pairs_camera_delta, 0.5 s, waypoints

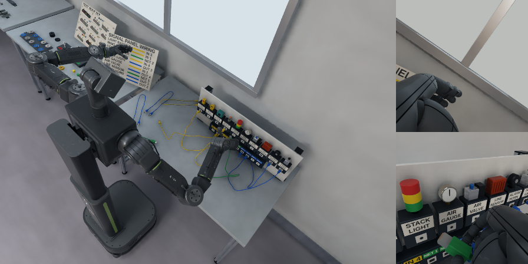R 184 53 1470, -10 -1 99, 99 6 10, 4, tips 15 26 90, 15 48 92, 6 38 53, -9 37 47, -18 36 43. L -421 -478 1558, 92 32 23, -12 78 -61, 81, tips 13 10 103, 18 -89 104, 3 -90 105, -11 -90 102, -24 -88 86. Base. Camera 1390, 13 -60 -79

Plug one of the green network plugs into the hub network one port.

R: position x=-15 y=+61 z=+120 rotation rx=-7.5 ry=+22.4 rz=+29.5 grip=-4 thumb thumb_x=+1 thumb_y=+11 thumb_z=-5 index index_x=+2 index_y=-11 index_z=-7 middle middle_x=+0 middle_y=+0 middle_z=+1 ring ring_x=+0 ring_y=-1 ring_z=+0 little little_x=+1 little_y=+0 little_z=+0 | L: position x=+0 y=+0 z=+0 thumb thumb_x=+0 thumb_y=+0 thumb_z=+0 | base forward=+0 left=+0 turn_left=+0.0
